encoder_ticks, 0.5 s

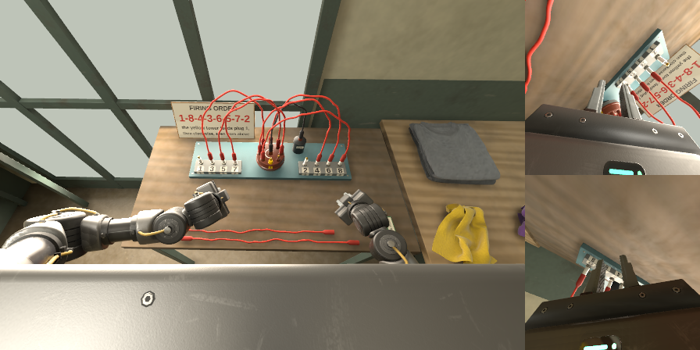R joints -13 21 -15 106 1 -52 -22, 445 -299 69, 63 -2 -77, -56 68 -47, 27. L joints 30 33 -87 116 22 -82 2, 433 146 132, 57 0 -82, 73 44 52, 27. Torso joints 919. Base. Head 0 60. Camera 117 0 818, 50 0 -87, 0 -100 0
1901,2292,1874,3259,2056,1460,1803,27,2392,2426,1064,3370,2296,1112,2067,27,919,0,0,2048,2047,2731

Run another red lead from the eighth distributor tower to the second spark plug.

1977,2335,1630,3274,2336,1247,1553,27,2217,2417,1290,3391,2236,986,1777,27,919,0,0,2048,2048,2731
